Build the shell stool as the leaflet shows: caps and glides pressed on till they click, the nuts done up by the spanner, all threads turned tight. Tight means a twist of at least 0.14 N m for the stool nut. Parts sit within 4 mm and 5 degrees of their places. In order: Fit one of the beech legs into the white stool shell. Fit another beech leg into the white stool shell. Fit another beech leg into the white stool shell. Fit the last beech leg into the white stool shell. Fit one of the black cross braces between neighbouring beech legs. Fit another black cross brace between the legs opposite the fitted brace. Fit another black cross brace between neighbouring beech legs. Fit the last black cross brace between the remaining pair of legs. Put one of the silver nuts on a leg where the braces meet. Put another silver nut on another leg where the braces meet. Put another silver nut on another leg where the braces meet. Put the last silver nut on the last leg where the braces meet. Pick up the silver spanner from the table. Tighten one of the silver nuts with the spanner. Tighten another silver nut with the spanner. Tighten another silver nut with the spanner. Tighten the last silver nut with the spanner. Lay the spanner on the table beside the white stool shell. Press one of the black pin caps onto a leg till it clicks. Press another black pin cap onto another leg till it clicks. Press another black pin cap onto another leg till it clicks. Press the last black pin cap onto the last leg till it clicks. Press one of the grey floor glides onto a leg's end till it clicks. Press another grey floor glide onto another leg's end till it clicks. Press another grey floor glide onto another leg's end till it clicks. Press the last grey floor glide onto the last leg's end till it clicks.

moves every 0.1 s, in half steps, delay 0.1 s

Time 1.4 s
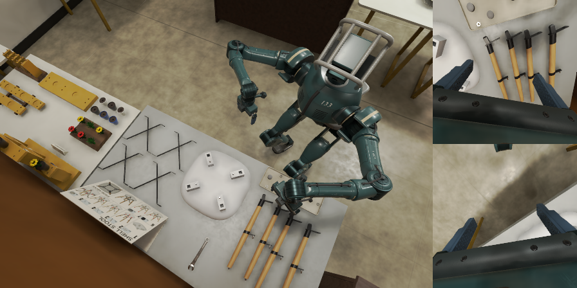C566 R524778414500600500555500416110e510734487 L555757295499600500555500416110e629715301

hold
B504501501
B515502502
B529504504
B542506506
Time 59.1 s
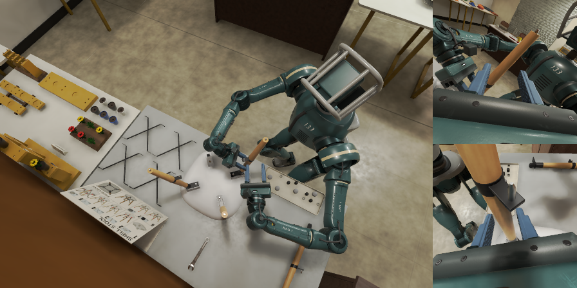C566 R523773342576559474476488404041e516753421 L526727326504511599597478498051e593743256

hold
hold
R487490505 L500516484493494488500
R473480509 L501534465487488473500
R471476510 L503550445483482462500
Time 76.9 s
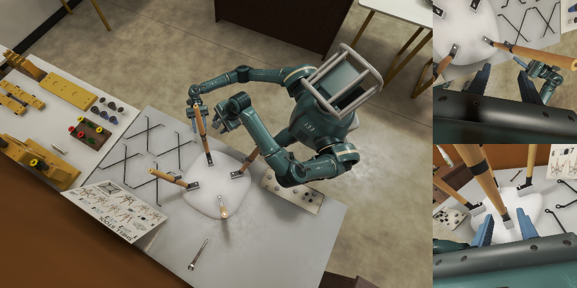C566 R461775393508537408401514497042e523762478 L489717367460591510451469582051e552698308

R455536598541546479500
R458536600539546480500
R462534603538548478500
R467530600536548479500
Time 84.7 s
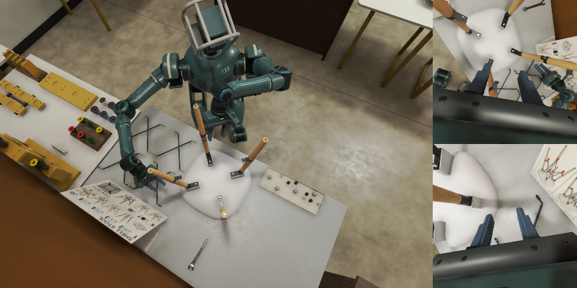C566 R413789319546583468420523444042e368748409 L487717354485591462413470462051e554698409

R465544511516530521500
R456554516518536524500
R455556521519540526500
R458550519518538524500
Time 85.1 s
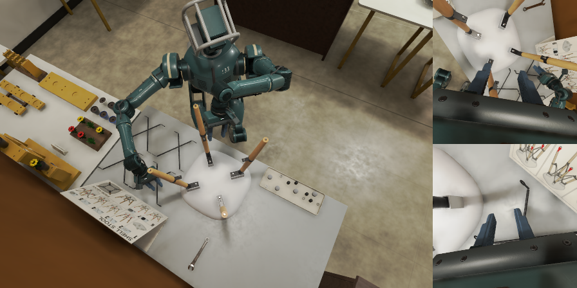C566 R404799322524593471406514468034e368748410 L487717354485591462413470462051e554698409

R468540516515530522500
R476530514510524517500
R486516508505514509500
R495504503
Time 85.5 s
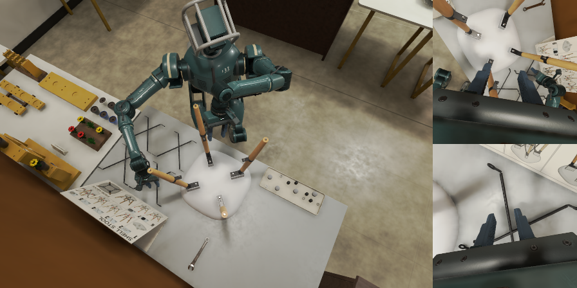C566 R398807326505597477401502489034e369748408 L487717354485591462413470462051e554698409

hold
hold
R501510497
R502522496
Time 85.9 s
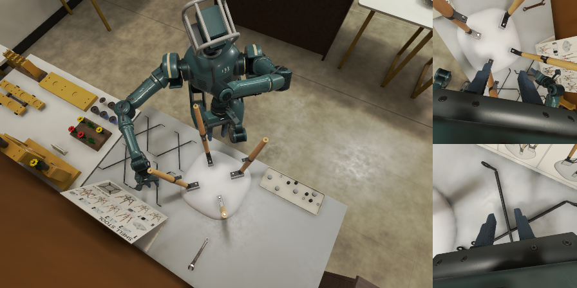C566 R398808326505597477401502490034e369748408 L487717354485591462413470462051e554698409

R504532495
R505538493
R505540493
R503538494
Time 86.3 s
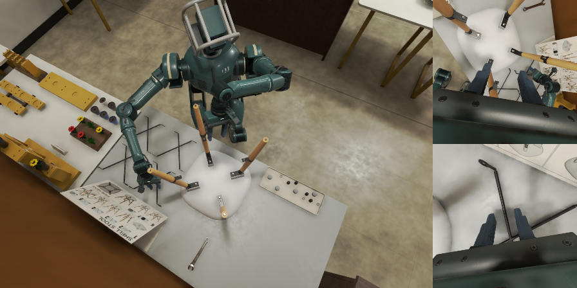C566 R399816325505597477401502490034e371752407 L487717354485591462413470462051e554698409

R501528495
R501518495
R501508497
R500502500
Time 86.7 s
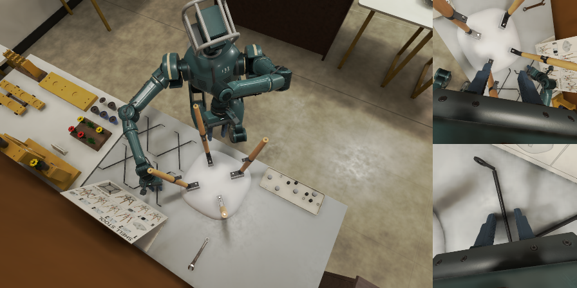C566 R399820324505597477401502490034e372754406 L487717354485591462413470462051e554698409

R500502500
hold
R500502500500500500466
hold
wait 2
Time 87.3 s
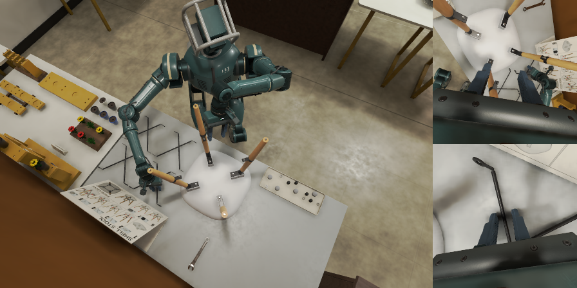C566 R398820324504597477400502490016e372753406 L487717354485591462413470462051e554698409

hold
hold
hold
hold
R500472500 L490494503501510513483
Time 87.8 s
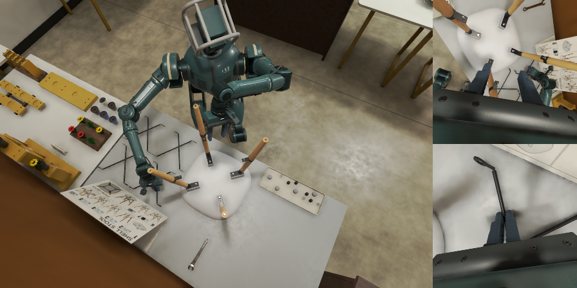C566 R399820324504597477401502490005e372754406 L487717354485591462413470462051e554698409

R501442502 L477486508503520529500
R506412510501498495500 L471476517504528539500
R517398522502492487500 L464468521505534548500
R530394540501486478500 L461464525504538555500
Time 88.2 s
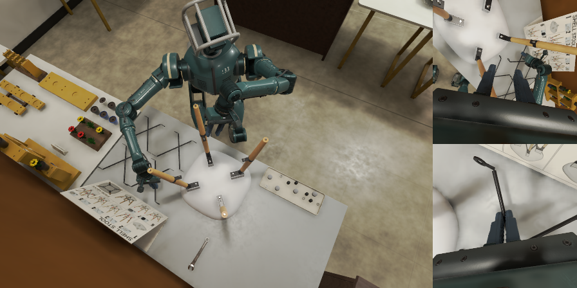C566 R401803326509597478401507488005e369748408 L481712357453583470418446478034e561705407

R542400557503482468500 L465460527504540555500
R548402563502482464500 L467456531504540555500
R550402563501480462500e468476537 L471454533504538555500
R551400561502480464500e477478532 L476452535502536556500
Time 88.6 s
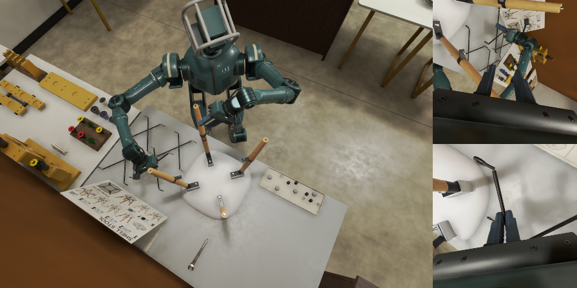C566 R411782339536591481408531474005e361743417 L473703364418556492444417498034e566718403

R552396555501480462500 L481450536502536556500
R556394549499482462500 L487448537503538558500
R558392541497484463500 L493448536502538556500
R562390536497484463500 L494452534503534554500
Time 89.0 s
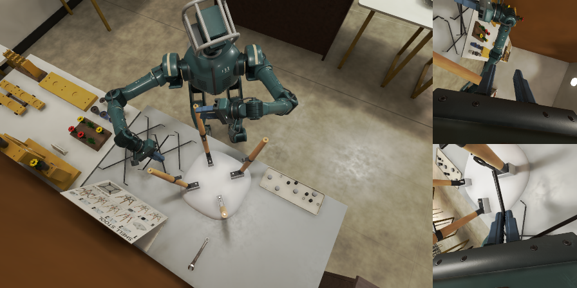C566 R423758350562578487424554463005e358740421 L471691372403517519484401507034e564734399

R564390530496484461500 L490460531503528545500
R562390527494486462500 L472476528502516527500
R561388525494488462500 L456490523
R560386523494488462500 L467496514
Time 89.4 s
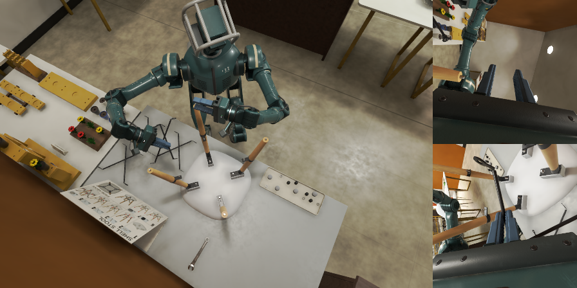C566 R436734356582556492447571453005e360739418 L465686378405496532507400506034e557741397

R559386522493488460500e516488479 L489500504
R557386523493488460500e515488482
R553384525494490462500
R549382525494490462500
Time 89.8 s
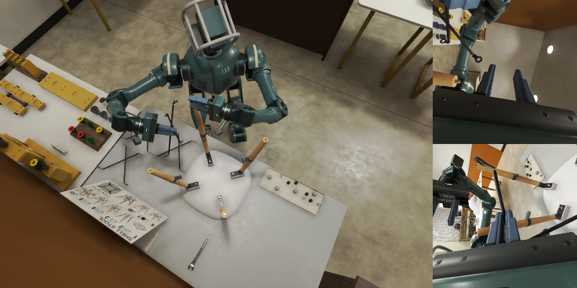C566 R449709361595530498474580446005e364736414 L464686378405496532506400506034e556741397

R547382526493490460500
R543388526494490462500
R537398525496490465500
R528416521496492472500
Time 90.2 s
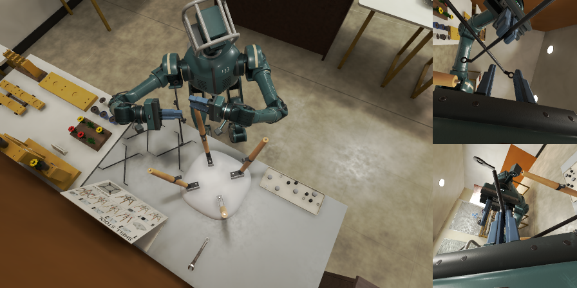C566 R459684367600502505501581441005e370734407 L464686378405496532506400506034e556741397

R521438516497494479500
R510464510497496488500
hold
hold
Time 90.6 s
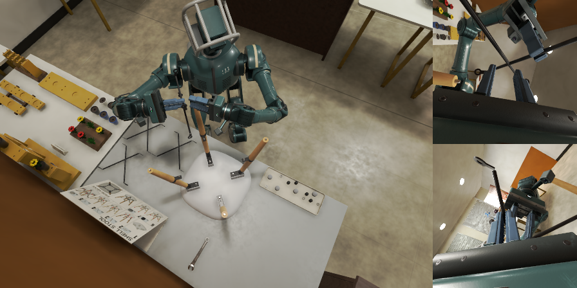C566 R461675369599492508511579440005e373733404 L464686378405496532506400506034e556741397

hold
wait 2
R500502500
hold
hold
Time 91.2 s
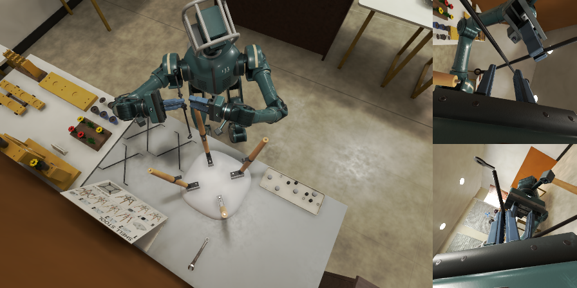C566 R461676369599492508511579440005e373734405 L464686378405496532506400506034e556741397

hold
L489496502
L480492505500498500500
R500500500502500499500 L470490508498498501500
L467492510498498501500
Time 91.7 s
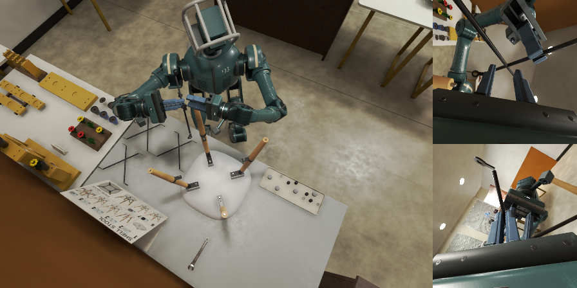C566 R461676369599492508511579440005e373734405 L460684379405496531507400506034e554739396

L463494512
L464496514
L471498510
L482500505
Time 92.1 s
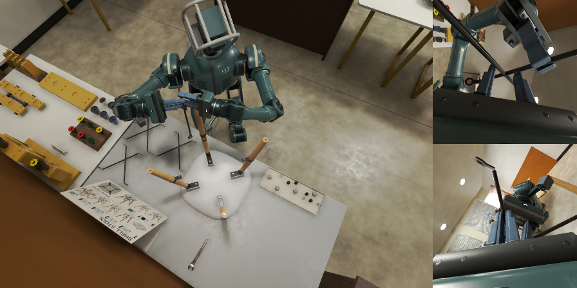C566 R461676369599492508511579440005e373734405 L453683382405496531507400507034e550738395

L492500502
hold
hold
L500500500500500500467
hold
